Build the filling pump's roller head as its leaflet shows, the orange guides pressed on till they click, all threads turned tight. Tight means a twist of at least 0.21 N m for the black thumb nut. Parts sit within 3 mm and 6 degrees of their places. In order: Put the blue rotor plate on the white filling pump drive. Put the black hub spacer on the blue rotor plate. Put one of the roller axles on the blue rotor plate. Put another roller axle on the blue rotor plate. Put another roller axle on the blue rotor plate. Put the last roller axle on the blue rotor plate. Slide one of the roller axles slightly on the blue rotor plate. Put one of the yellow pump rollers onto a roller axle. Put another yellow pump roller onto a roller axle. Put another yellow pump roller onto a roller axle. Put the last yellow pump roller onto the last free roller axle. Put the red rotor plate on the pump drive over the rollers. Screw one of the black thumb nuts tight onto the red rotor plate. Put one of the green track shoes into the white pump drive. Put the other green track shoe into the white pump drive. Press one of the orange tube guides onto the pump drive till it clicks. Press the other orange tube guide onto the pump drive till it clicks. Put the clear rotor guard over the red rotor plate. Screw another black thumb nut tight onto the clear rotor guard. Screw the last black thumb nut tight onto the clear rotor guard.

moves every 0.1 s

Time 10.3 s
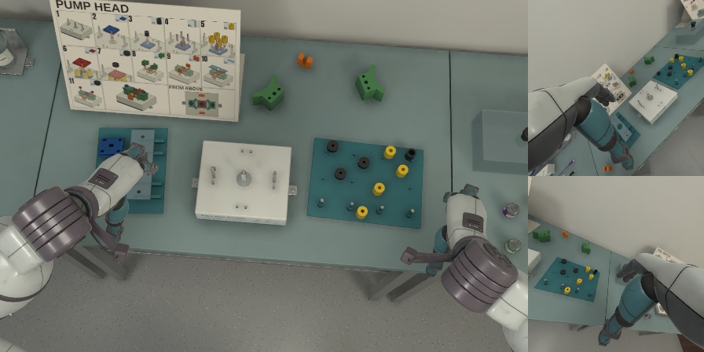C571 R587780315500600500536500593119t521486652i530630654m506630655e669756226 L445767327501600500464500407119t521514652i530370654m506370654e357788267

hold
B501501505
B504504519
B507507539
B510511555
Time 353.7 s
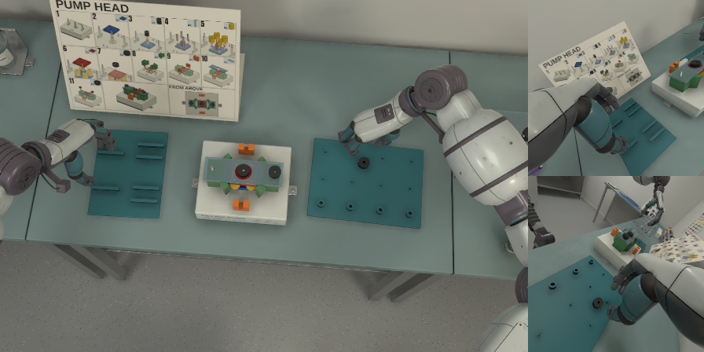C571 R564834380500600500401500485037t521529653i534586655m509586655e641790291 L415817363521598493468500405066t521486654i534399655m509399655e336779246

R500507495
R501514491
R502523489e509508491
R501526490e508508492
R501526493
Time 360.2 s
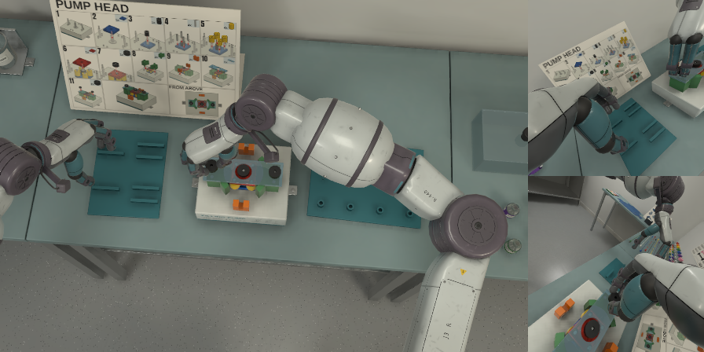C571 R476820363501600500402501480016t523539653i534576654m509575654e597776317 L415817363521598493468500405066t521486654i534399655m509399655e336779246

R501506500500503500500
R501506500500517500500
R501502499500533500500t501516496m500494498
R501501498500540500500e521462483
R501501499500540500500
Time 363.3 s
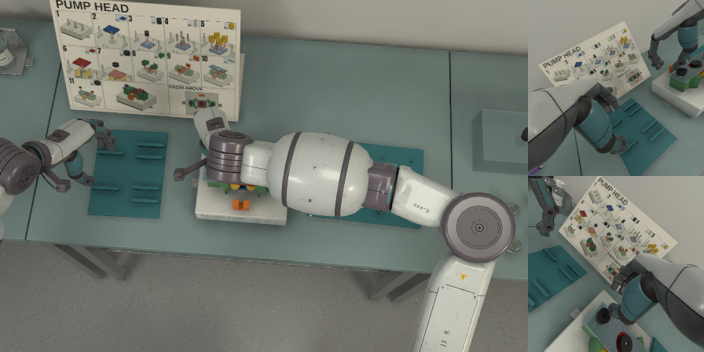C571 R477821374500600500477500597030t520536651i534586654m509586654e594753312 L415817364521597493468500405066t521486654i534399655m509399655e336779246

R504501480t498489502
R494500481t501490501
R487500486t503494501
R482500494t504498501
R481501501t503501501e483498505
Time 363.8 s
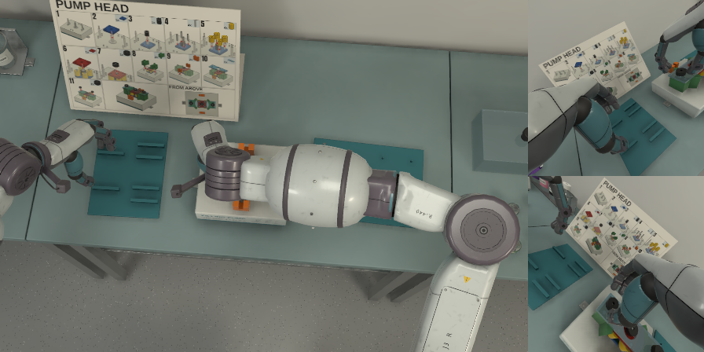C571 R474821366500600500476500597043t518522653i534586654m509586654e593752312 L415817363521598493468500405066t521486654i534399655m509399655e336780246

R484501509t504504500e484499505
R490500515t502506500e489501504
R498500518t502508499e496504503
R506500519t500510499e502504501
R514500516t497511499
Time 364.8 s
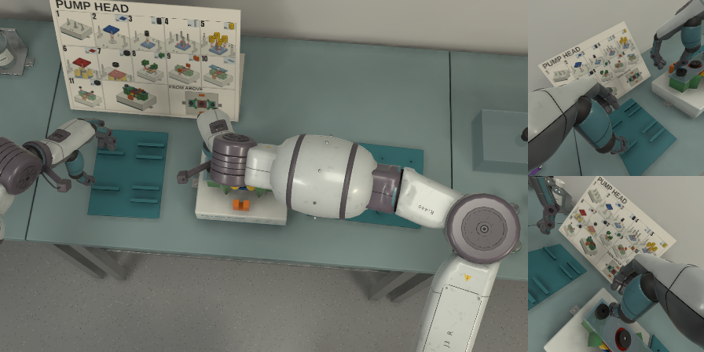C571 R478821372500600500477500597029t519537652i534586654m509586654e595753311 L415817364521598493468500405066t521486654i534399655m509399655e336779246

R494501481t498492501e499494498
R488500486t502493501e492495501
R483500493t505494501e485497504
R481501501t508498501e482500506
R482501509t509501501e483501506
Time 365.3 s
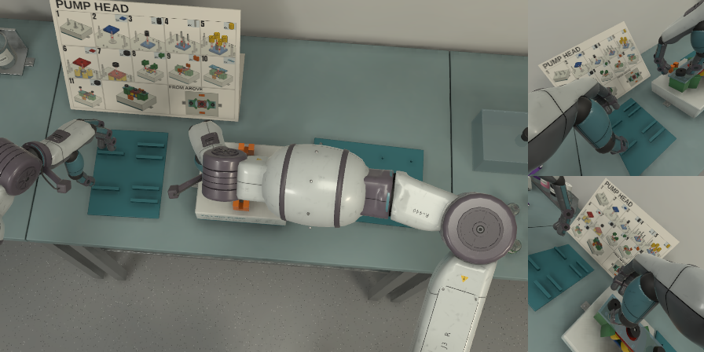C571 R473821366500600500476500597043t516522653i534586654m509586654e591751312 L415817363521598493468500405066t521486654i534399655m509399655e336779246

R488500516t508505500
R497500520t505509500
R506501520t502510499
R514501515t498510499
R519500509t494508499
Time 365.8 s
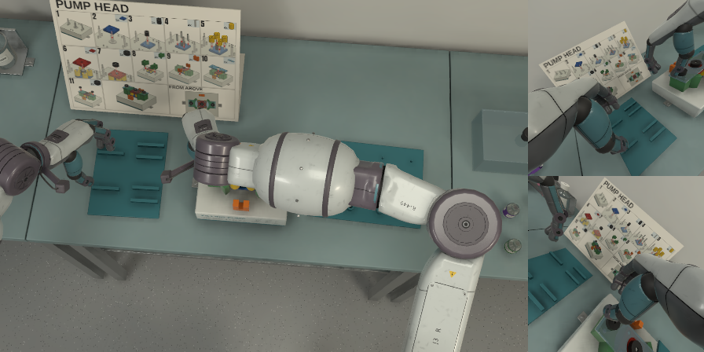C571 R471822374500600500476501597034t529531653i534586654m509586654e588753314 L414817363521597493468500405066t521486654i534399655m509399655e336779246

R521500500t492503499e517499494
R519501492t491498500e517497493
R512501484t493494501e514497494
R505501482t495490502e510496495
R500501486t498488502e504496497
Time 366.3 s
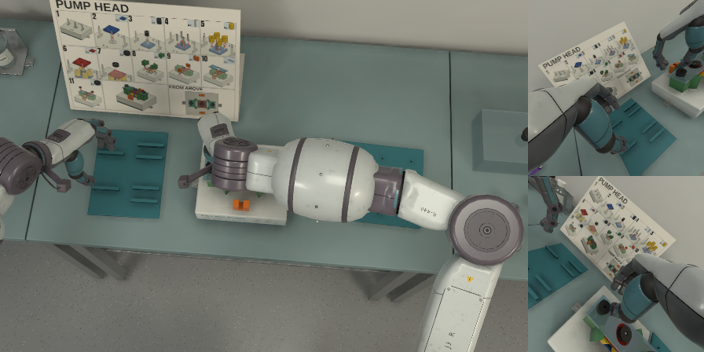C571 R478821371500600500476500597027t518539652i534586654m509586654e596752311 L415817364521598493468500405066t521486654i534399655m509399655e336779246

Rt501488502e502499499
Rt503491501
Rt505495501
Rt505498500
R497500498t504501500
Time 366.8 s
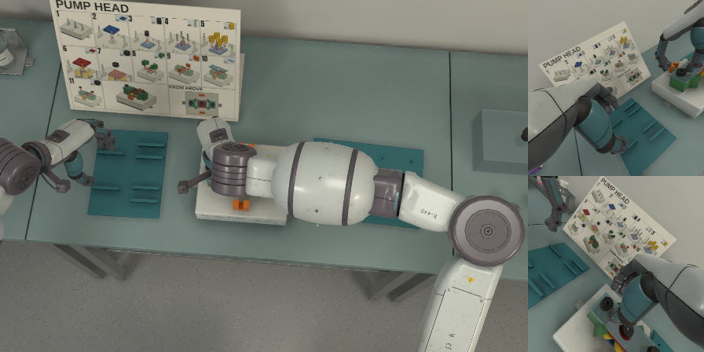C571 R478822369500600500476500597042t519524654i534586654m509586654e596752311 L415817363521598493468500405066t521486654i534399655m509399655e336779246

R492500493t504502500
R485500492t503504500
R481500497t503505500
R481500505t504506499
R485500513t504507499e484500505
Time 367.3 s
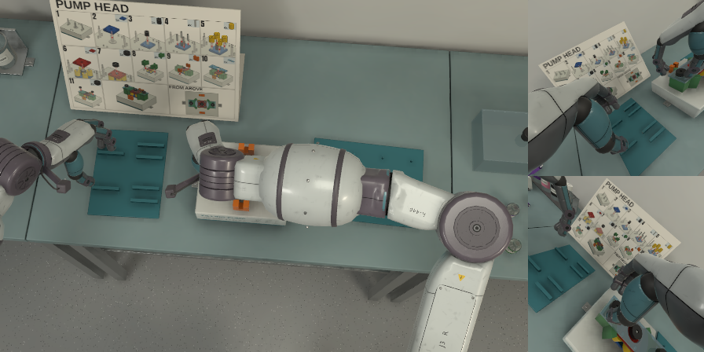C571 R473822366500600500476500597042t521523654i534586654m509586654e590752313 L415817363521598493468500405066t521486654i534399655m509399655e336779246

R493500518t502509499e490500503
R502500520t500509499
R510500517t498508499
R517500511t495505499
R520500504t493501499
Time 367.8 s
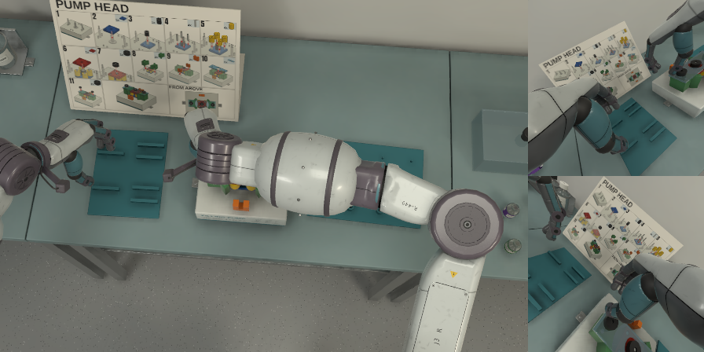C571 R472822374500600500476500597030t527535652i534586654m509586654e589753313 L414817363521597493468500405066t521486654i534399655m509399655e336779246

R520500496t493498500
R514501488t494494501
R507500482t496492502e511495494
R498500481t498490502e504493496
R491500482t500489502e495493499
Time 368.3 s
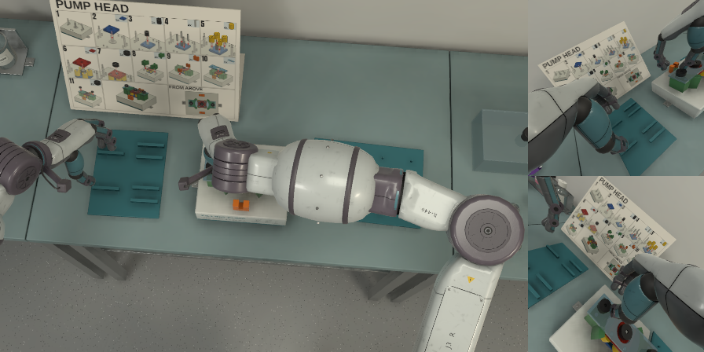C571 R478821369500600500476500597031t516534652i534586654m509586654e596752311 L415817364521598493468500405066t521486654i534399655m509399655e336780246

R484501488t504491501
R480501496t506495501
R481501505t507499500
R485501513t507503500
R493500517t505506500
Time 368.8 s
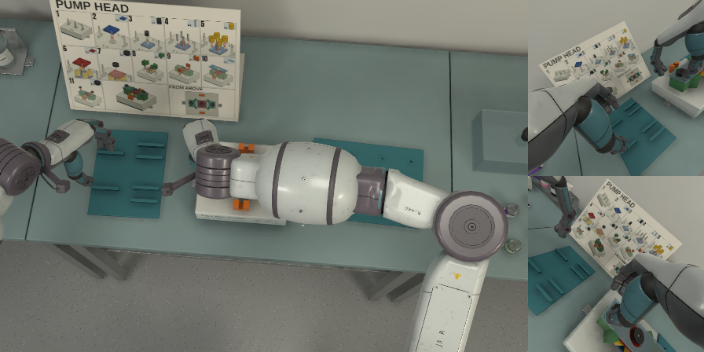C571 R470822368501600500476500597045t522520654i534586654m509586654e589752313 L415817363521598493468500405066t521486654i534399655m509399655e336779246

R501500520t503509499e496502502
R510499517t500510499
R516500512t496510499
R521500505t492508499
R523500498t490505500
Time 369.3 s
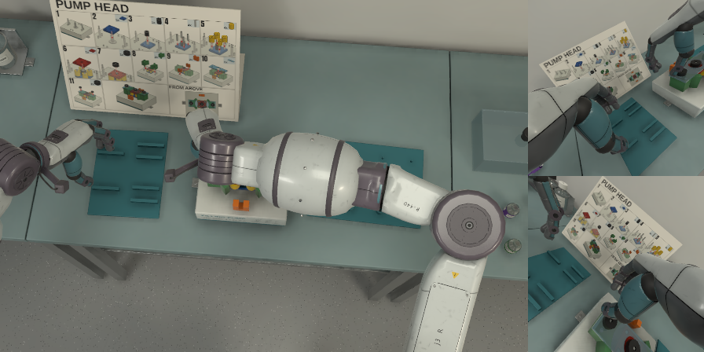C571 R472822374500600500477500597035t535531653i534586654m509586654e590753313 L414817363521597493468500405066t521486654i534399655m509399655e336779246

R520500491t488499500
R514500484t484492501e514495493
R503502480t482486502
R493501480t482478504
R492500480t482469506
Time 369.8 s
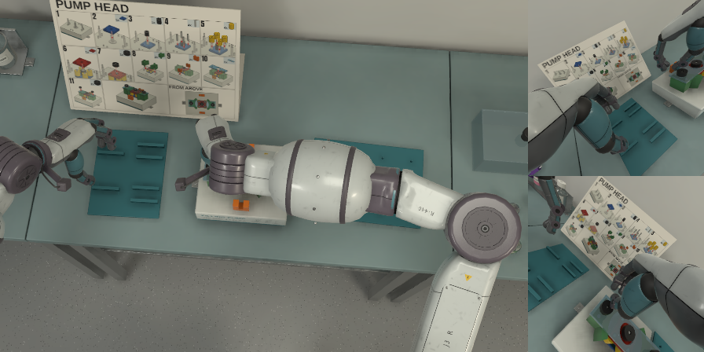C571 R476822370500600501477499597010t523556646i534586654m509586654e594752311 L415817364521597492468500405066t521486654i534399655m509399655e336780246

R498500478t486461507
R502499478499489500500t490453508e512501496
R503498481499473500500t491444508e522504493
R503498483499461499500t492437509e528510493
R504497484500458500500t493432508e528518495
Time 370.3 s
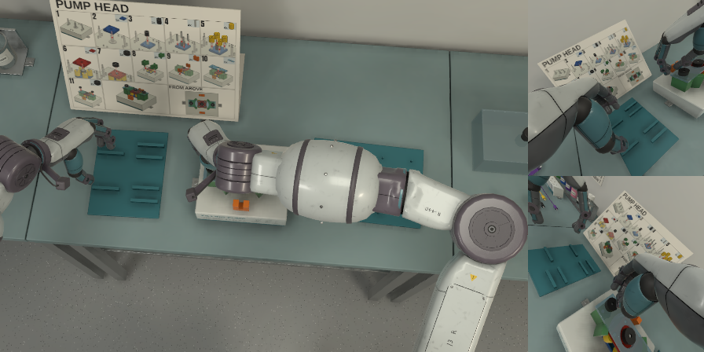C571 R475822367501600501449500586009t510557644i534586654m509586654e600754310 L414818365521597492468499405066t521486654i534399655m509399655e336780246

R503498485499460501500t501436506e521526500
R502500497500462501500t512496501e515533504
R499502504499462501500t511525502
R499503504499462501500t508530501
R500500501499461500500t504520499e493539512
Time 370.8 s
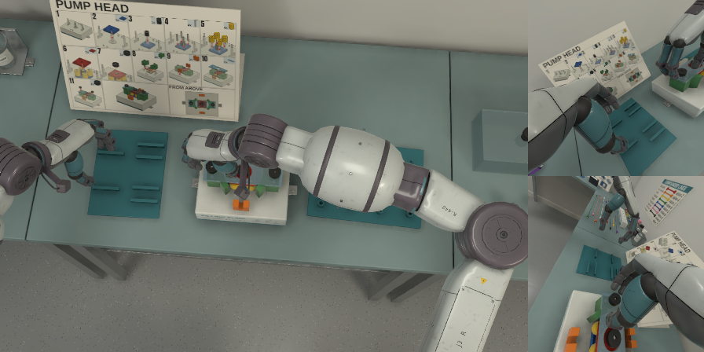C571 R476822363501600501406500535045t519521654i534586654m509586654e606770312 L415817364521597493468500405066t521486654i534399655m509399655e336780246

R501498499500459500500t502509499
R500499499500459500500e476531515
R499501501499463500500
R499501501499471500500e475514511
R499500501499483500500
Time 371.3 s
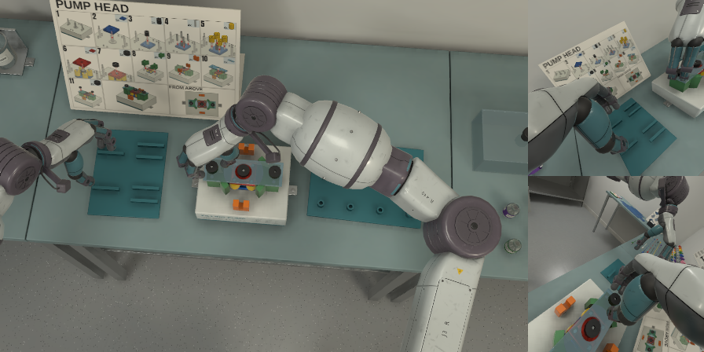C571 R476822363500600501404500472036t521529653i534586654m509586654e596784318 L415817364521598493468500405066t521486654i534399655m509399655e336779246

hold
hold
hold
hold
R500501500t500502500i500498500m500497500
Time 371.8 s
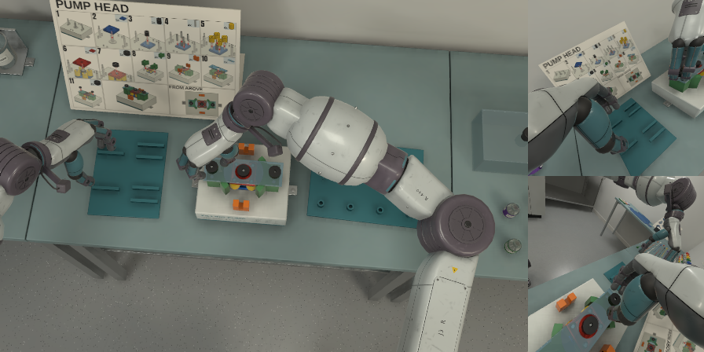C571 R476822363500600500406500467036t521529653i534586654m509586654e594784319 L415817363521598493468500405066t521486654i534399655m509399655e336779246

Rt500503500i500496500m500496500
hold
R500500500500499500500t500504500i500496500m500496500
Ri500496500m500496500
R500501500500500500500t500503500i500496500m500496500
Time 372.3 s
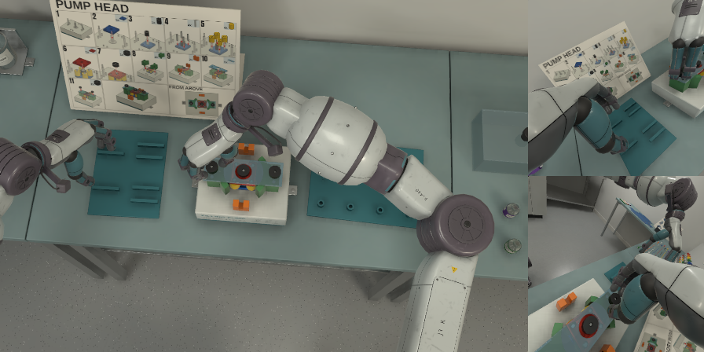C571 R476822363500600500406500466027t521534653i534581654m509580654e594784319 L415817363521598493468500405066t521486654i534399655m509399655e336779246

Rt500503500i500496500m500496500
Rt500504500i500496500m500496500
Ri500496500m500496500
R500500500500503500500t501505499i500498499m500498499
R500500500500517500500t502517495i499493497m499493496
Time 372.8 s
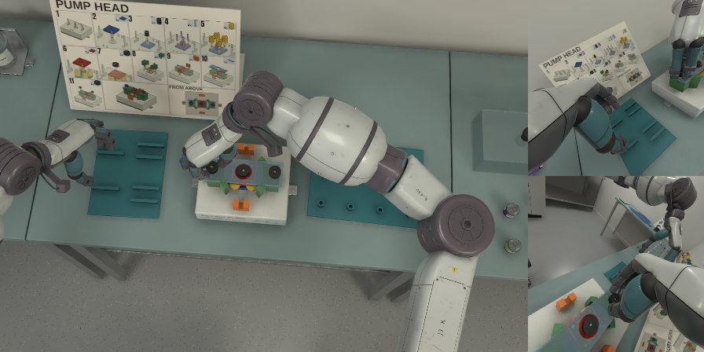C571 R476822363500600500405500468021t521536653i534577655m509576655e594784319 L415817363521598493468500405066t521486654i534399655m509399655e336779246

R500500500500532500500t503529490i498488495m499488494e525482489
R501499500500539500500t504532488i498486495m499486494
R500499499500540501500m499485494e524465485
R500499500500540501500t509530489i497487496m499483493
R499498500501539501500
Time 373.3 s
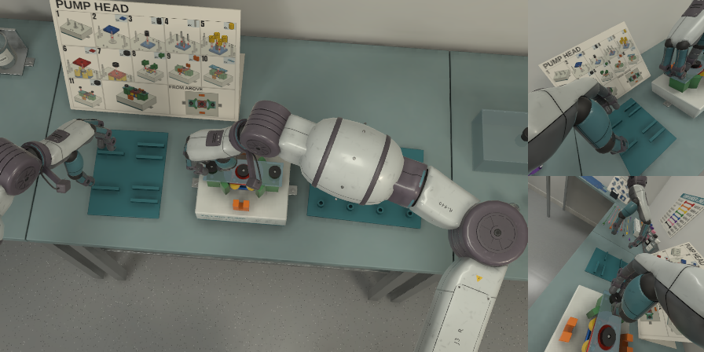C571 R476822363501600499404501529014t516540651i535573653m508577654e605770312 L415817363521598493468500405066t521486654i534399655m509399655e336779246

R499499501501538500500t511527490i497490496m500484493e501458488
R500499502501537500500t513529489i497490496m500483492
R501499502500538500500e492479497
R501499502500538500500t515529489
R501499502500538500500
